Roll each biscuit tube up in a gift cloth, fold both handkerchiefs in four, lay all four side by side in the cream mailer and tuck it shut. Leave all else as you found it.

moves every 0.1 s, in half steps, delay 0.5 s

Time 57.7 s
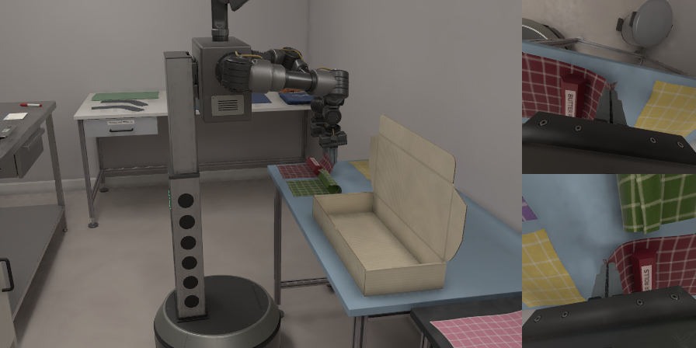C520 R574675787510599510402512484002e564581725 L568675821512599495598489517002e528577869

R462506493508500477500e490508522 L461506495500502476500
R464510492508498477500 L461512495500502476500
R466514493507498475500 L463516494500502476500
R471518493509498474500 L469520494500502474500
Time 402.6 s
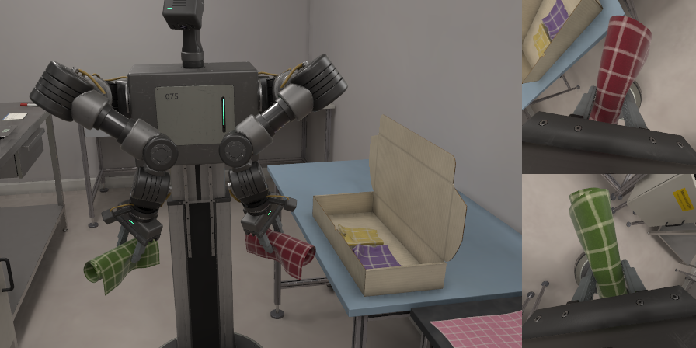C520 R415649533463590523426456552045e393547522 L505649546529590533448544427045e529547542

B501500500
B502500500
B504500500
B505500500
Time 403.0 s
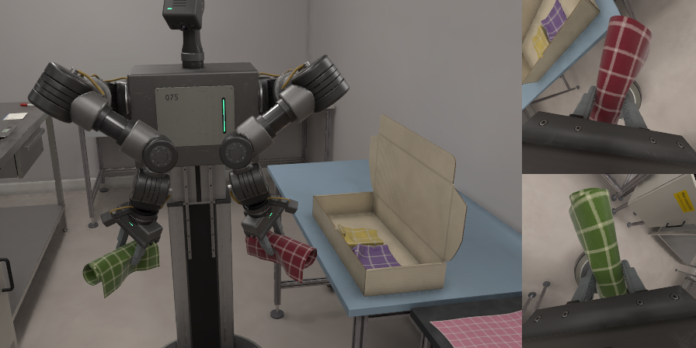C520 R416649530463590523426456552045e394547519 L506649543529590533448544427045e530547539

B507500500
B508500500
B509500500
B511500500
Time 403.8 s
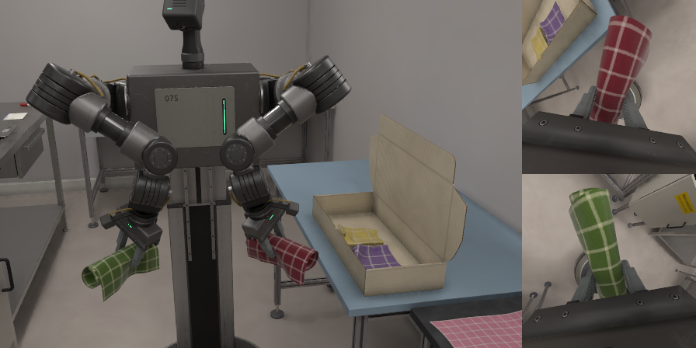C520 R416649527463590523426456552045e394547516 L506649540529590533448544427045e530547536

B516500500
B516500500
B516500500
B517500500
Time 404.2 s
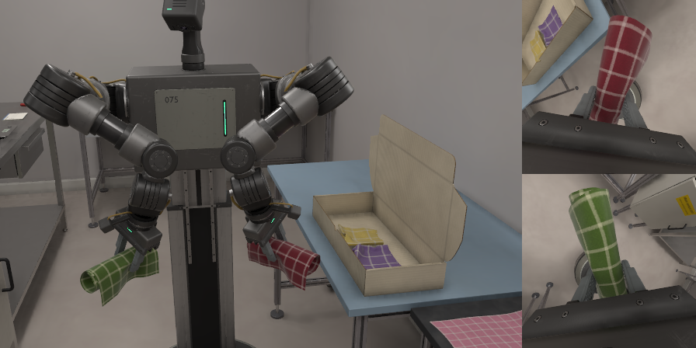C520 R417649522463590523426456552045e395547511 L507649535529590533448544427045e531547531

B517500500
B517500500
B517500500
B516500500
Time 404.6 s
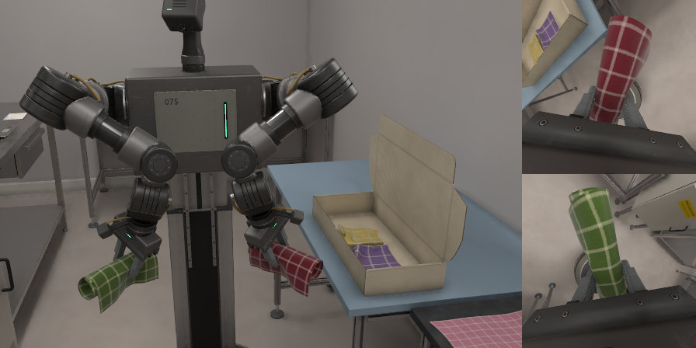C520 R418649515463590523426456552045e396547504 L508649528529590533448544427045e532547524

B516500500
B515500500
B514500500
B514500500
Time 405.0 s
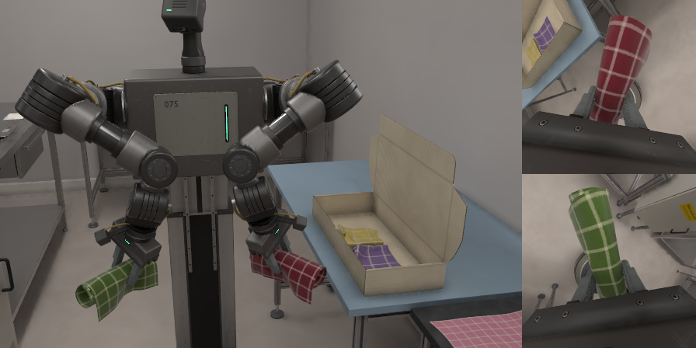C520 R419649507463590523426456552045e397547495 L509649520529590533448544427045e534547515

B513500500
B511500500
B510500500
B509500500
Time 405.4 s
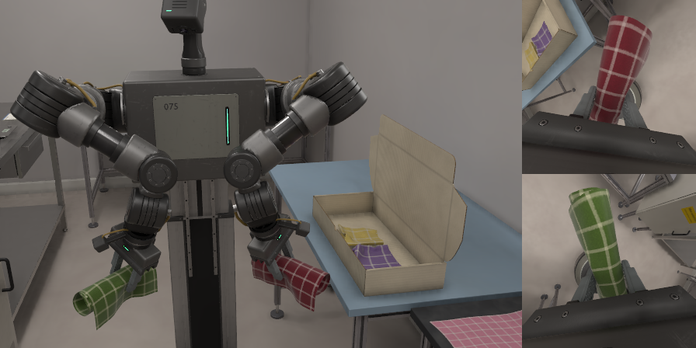C520 R420649500463590523426456552045e398547488 L510649513529590533448544427045e534547509

B508500500
B506500500
B504500500
B503500500
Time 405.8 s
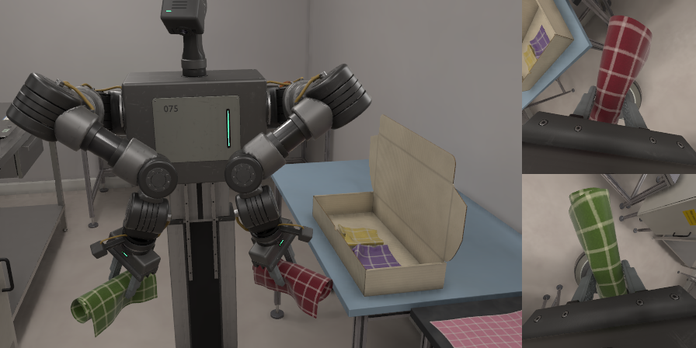C520 R421649495463590523426456552045e399548483 L511649508529590533448544427045e535547503

hold
B500500501
B500500503
B500500506
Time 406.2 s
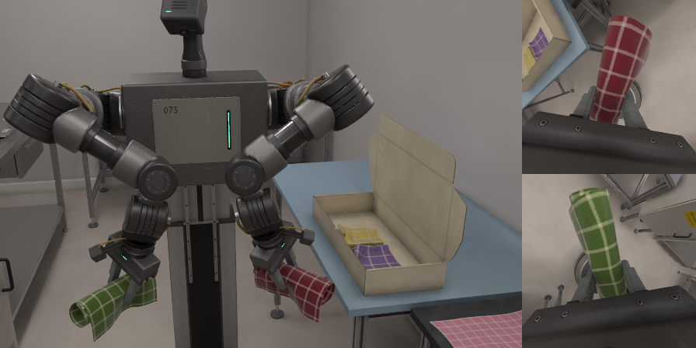C520 R422649492463590523426456552045e399547481 L512649505529590533448544427045e536547501

B500500509
B500500511
B500500513
B500500514
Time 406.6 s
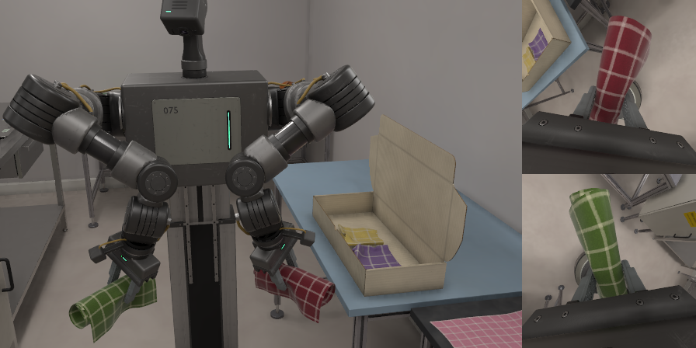C520 R422649491463590523426456552045e400547480 L512649505529590533448544427045e536547501

B500500516
B500500517
B500500517
B500500516
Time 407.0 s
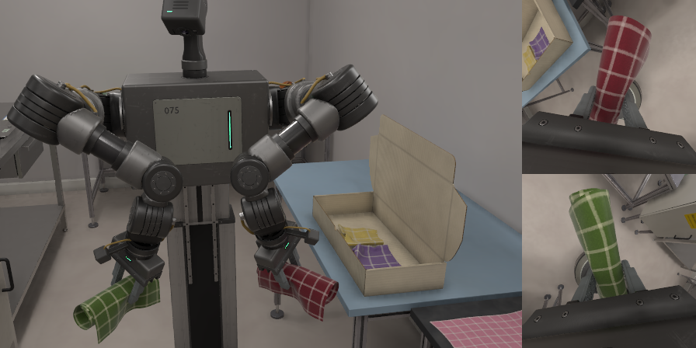C520 R424649491462590522425456550045e402547479 L514649506528590534450544426045e538547502

B500500515
B500500515
B500500514
B500500511
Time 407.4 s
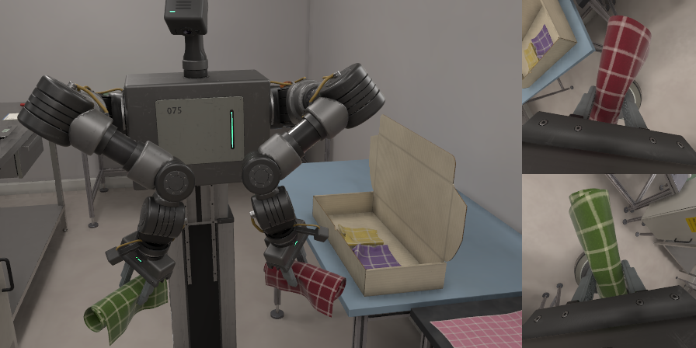C520 R430649489461590520423456546045e410547476 L519649509526590535454544423045e544547508

B500500509
B500500507
B500500505
hold
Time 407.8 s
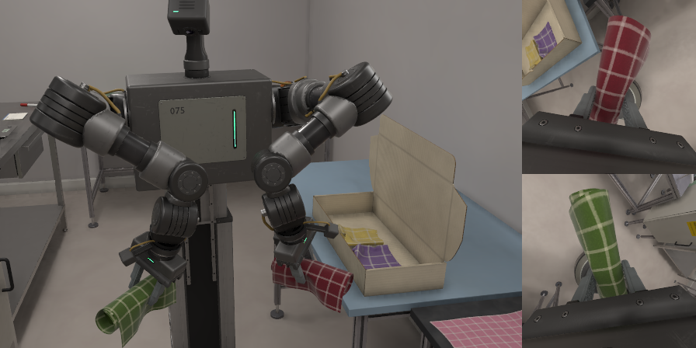C520 R435649488460590518421456543045e414547474 L522649512525590536457544421045e547547511

B500500502
B500500503
B500500506
B500500508
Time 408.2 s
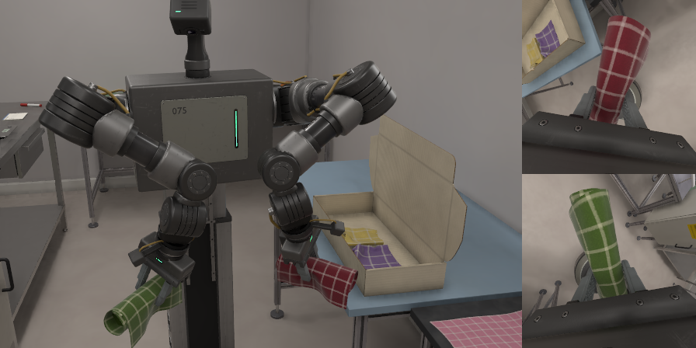C520 R438649488460590517419456540045e418547473 L525649514524590537459544420045e550547514

B500500511
B500500513
B500500514
B500500515
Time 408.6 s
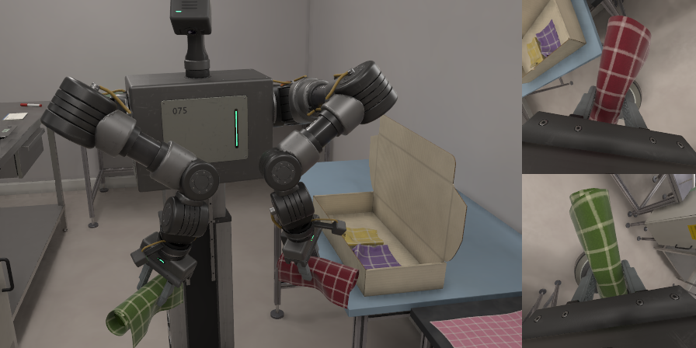C520 R439649488460590517419456540045e419547473 L526649515524590537460544419045e550547515

B500500516
B500500517
B500500517
B500500516
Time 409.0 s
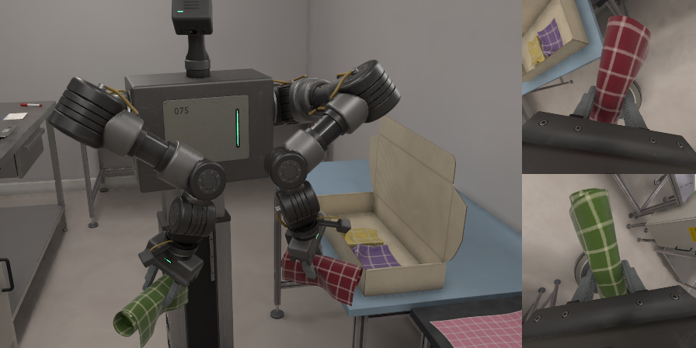C520 R442649487459590516418456537045e423547472 L528649517522590538462544418045e553547518

B500500514
B500500513
B500500512
B500500509
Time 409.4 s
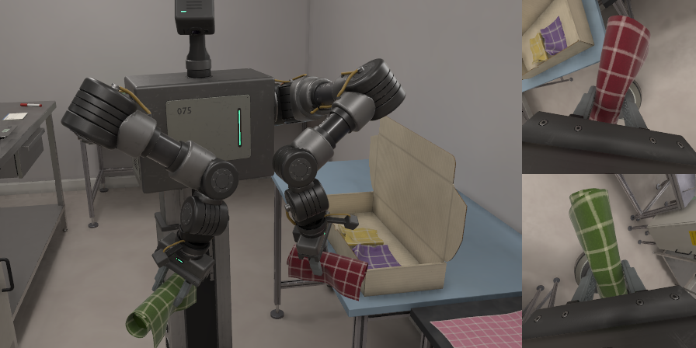C520 R448649487458590513416456532045e431547470 L533649522520590539467544416045e558547524

B500500507
B500500504
hold
B500500502
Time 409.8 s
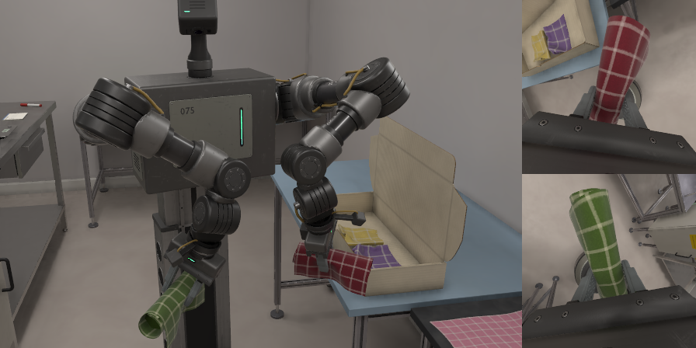C520 R453649487458590511415456529045e436547470 L536649525519590540471544415045e560547528

B500500504
B500500506
B500500508
B500500511
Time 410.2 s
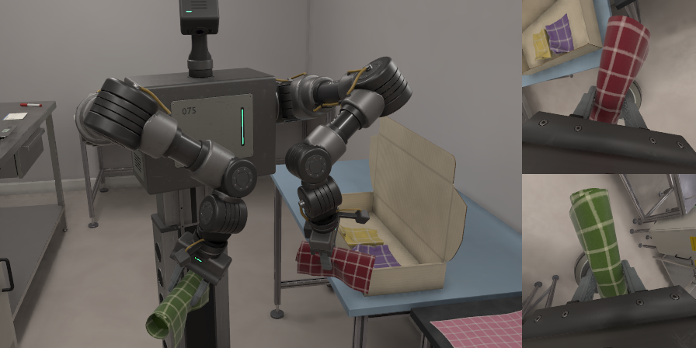C520 R455649487458590511414456527045e438547469 L537649527518590540472544414045e561547530

B500500514
B500500515
B500500515
B500500516
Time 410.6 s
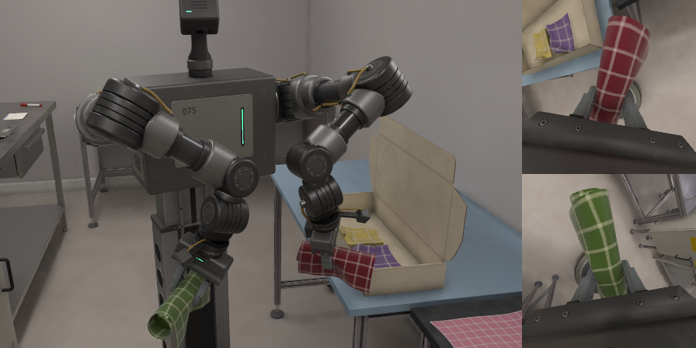C520 R456649487458590510414456526045e439547469 L538649527517590540473544414045e562547531

B500500517
B500500517
B500500515
B500500514
